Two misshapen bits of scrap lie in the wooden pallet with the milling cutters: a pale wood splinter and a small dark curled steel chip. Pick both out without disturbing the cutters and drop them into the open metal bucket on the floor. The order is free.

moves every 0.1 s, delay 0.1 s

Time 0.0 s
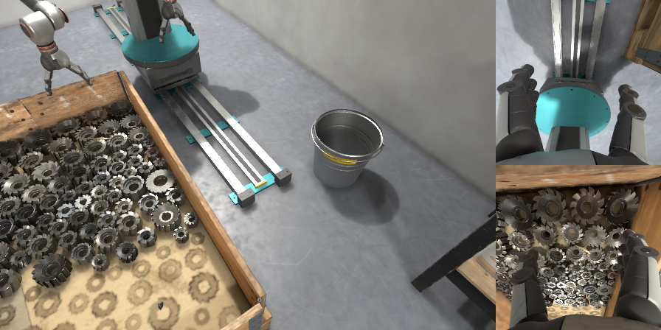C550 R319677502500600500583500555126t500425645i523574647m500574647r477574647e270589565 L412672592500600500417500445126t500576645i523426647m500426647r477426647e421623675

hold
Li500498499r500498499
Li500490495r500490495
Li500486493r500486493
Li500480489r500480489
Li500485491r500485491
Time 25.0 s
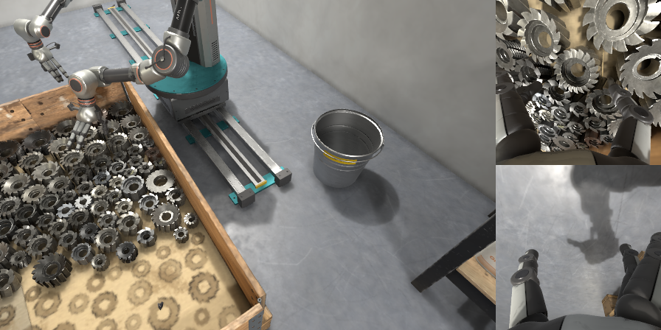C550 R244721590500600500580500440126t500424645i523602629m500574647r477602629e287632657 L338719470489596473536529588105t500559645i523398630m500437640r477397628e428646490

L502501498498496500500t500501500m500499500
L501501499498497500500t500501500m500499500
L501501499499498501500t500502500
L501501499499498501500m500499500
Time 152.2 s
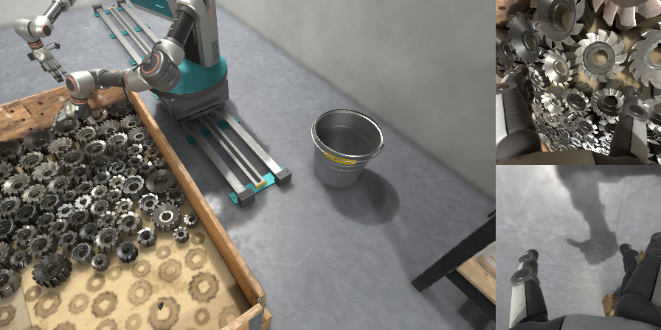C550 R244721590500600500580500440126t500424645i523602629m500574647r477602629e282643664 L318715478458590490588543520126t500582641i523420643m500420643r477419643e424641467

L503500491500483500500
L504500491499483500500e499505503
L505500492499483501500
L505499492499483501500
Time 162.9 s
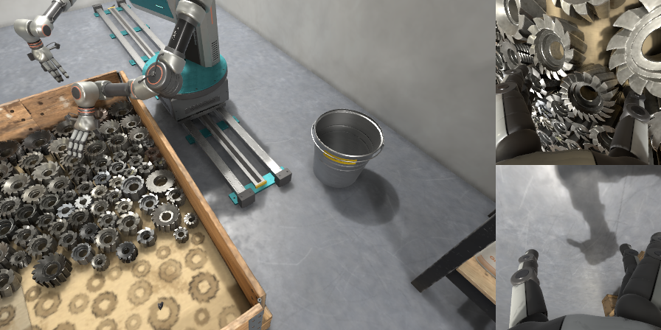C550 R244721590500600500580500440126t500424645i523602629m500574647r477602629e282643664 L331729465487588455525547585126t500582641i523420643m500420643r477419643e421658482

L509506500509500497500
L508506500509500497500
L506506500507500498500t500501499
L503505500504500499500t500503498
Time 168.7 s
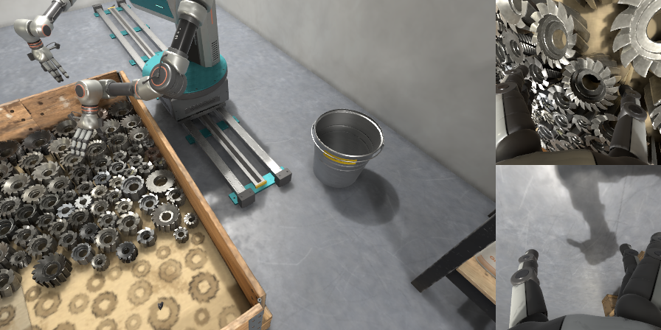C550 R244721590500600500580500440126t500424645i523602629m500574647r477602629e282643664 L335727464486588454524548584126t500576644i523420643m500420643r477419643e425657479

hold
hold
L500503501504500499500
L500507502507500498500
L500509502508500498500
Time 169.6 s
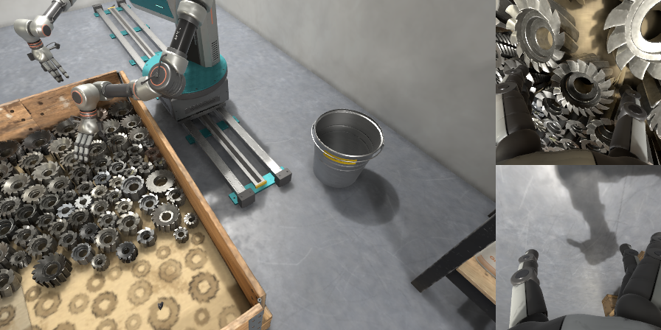C550 R244721590500600500580500440126t500424645i523602629m500574647r477602629e282643664 L335732466490594467526535590126t500576644i523420643m500420643r477419643e424657480

L499502500501500500500
L499501498
L500500497
L500500498
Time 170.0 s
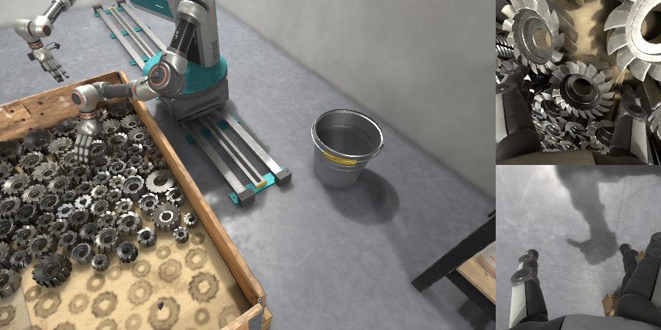C550 R244721590500600500580500440126t500424645i523602629m500574647r477602629e282643664 L335732465490594468526533590126t500576644i523420643m500420643r477419643e423657480

hold
hold
L500501499500500500500
L500502499501500500500
hold
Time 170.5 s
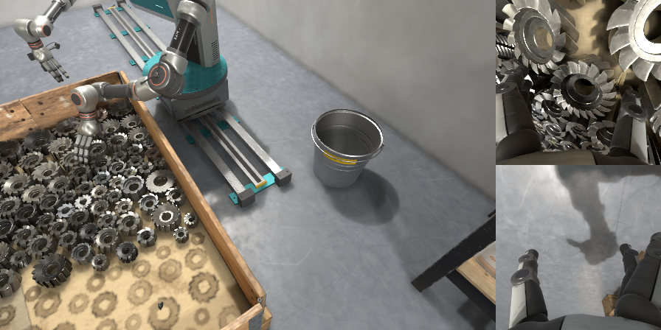C550 R244721590500600500580500440126t500424645i523602629m500574647r477602629e282643664 L335732465490595469526533591126t500577644i523420643m500420643r477419643e423657480

hold
hold
Lt500502499
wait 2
L500501500
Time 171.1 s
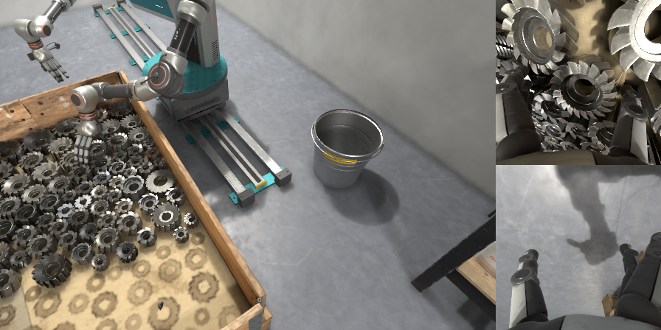C550 R244721590500600500580500440126t500424645i523602629m500574647r477602629e282643664 L335732465490595469526532591126t500578643i523420643m500420643r477419643e423657480

hold
hold
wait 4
L500500500499500500500
L500499500498500500500
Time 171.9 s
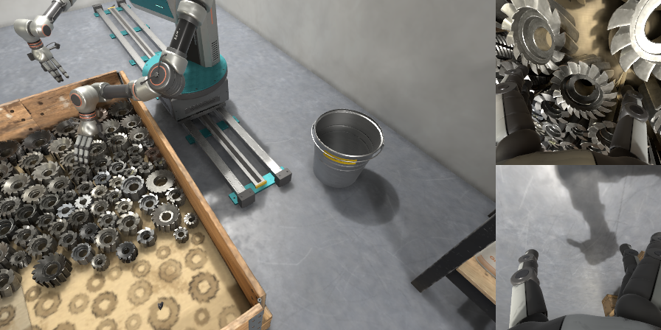C550 R244721590500600500580500440126t500424645i523602629m500574647r477602629e282643664 L335733465490595469526533591126t500579643i523420643m500420643r477419643e423657480

L500499499
L500499499498500501500t500501500
L500499499498500501500t500501499
hold
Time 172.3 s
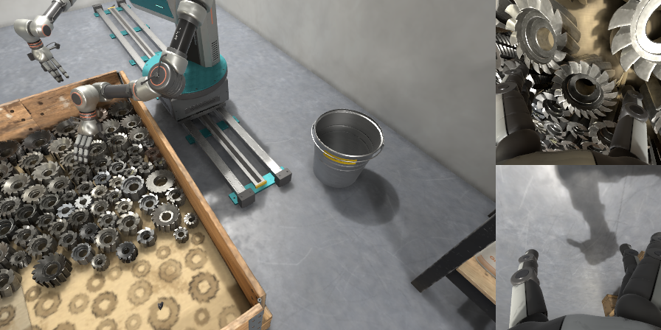C550 R244721590500600500580500440126t500424645i523602629m500574647r477602629e282643664 L335732465490594466526535590126t500580642i523420643m500420643r477419643e424657480

hold
L500500500t500501500
Lt500501500
hold
hold
Lt500498501
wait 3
Lt500497502
Lt500496502
Lt500497502
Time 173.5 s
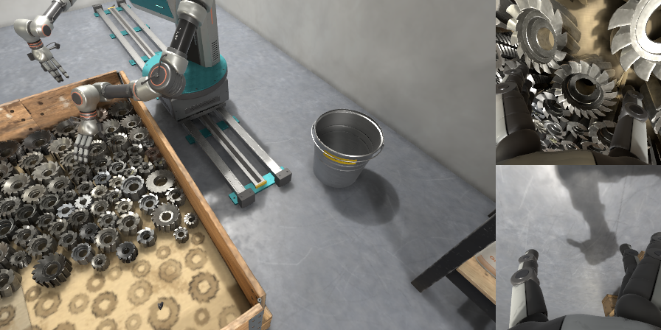C550 R244721590500600500580500440126t500424645i523602629m500574647r477602629e282643664 L335732465490594466526535590126t500579643i523420643m500420643r477419643e424658480

Lt500499501
Lt500501500
Lt500502499
hold
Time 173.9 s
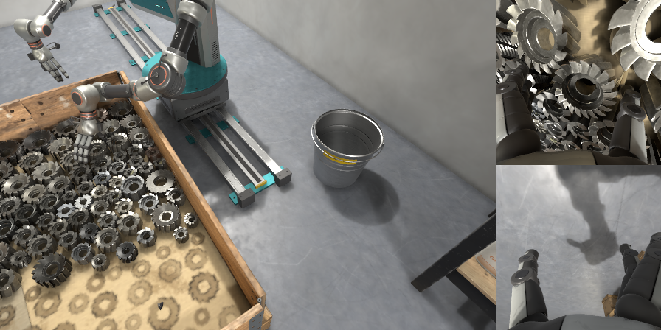C550 R244721590500600500580500440126t500424645i523602629m500574647r477602629e282643664 L335732465490594466526535590126t500579643i523420643m500420643r477419643e424657480

Lt500502499
hold
L500500500499500500500
hold
L500500500499500500500
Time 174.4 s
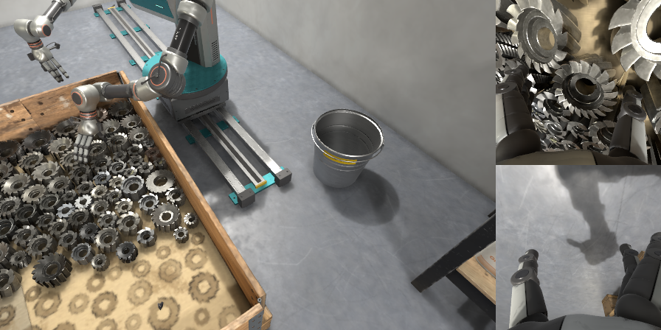C550 R244721590500600500580500440126t500424645i523602629m500574647r477602629e282643664 L335732465490593465526536590126t500581642i523420643m500420643r477419643e424658480

L500499499498500500500t500501500
Lt500501499
L500500500499500501500
L500500500t500501500
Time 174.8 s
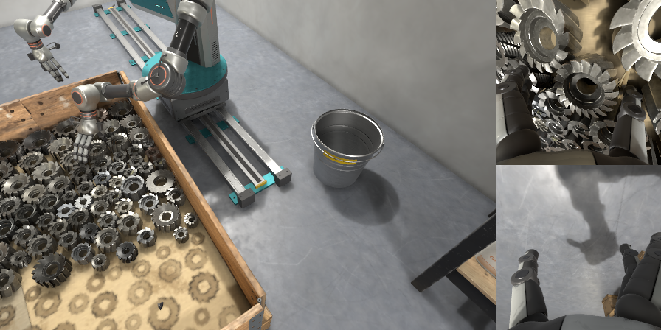C550 R244721590500600500580500440126t500424645i523602629m500574647r477602629e282643664 L335732464489593464526538589126t500582642i523420643m500420643r477419643e424658480

hold
hold
hold
Lt500500499
Lt500501499
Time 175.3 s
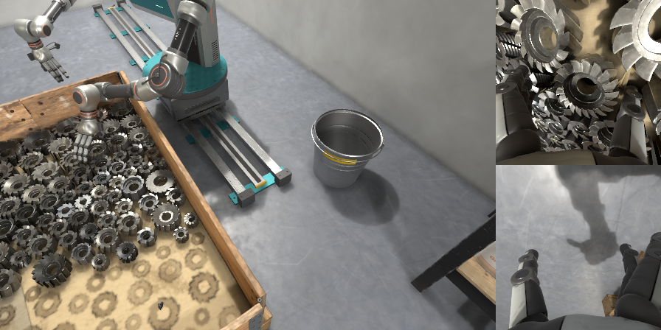C550 R244721590500600500580500440126t500424645i523602629m500574647r477602629e282643664 L335731464489592464526538589126t500584641i523420643m500420643r477419643e424658480

hold
hold
hold
hold
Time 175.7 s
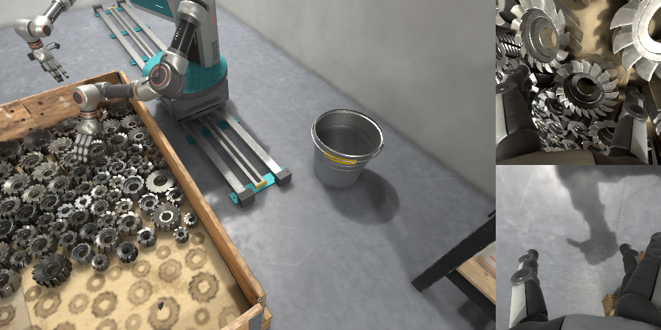C550 R244721590500600500580500440126t500424645i523602629m500574647r477602629e282643664 L335731464489592463526538589126t500585640i523420643m500420643r477419643e424658480

L500499501499500500500
L500498501497500501500
L500498501
Le499497498
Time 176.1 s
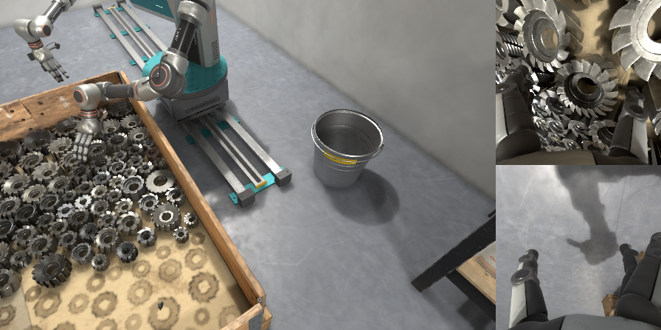C550 R244721590500600500580500440126t500424645i523602629m500574647r477602629e282643664 L335731465488591461525541588126t500585640i523420643m500420643r477419643e424658480

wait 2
Lt500499501
Lt500502499
hold
Lt500501499
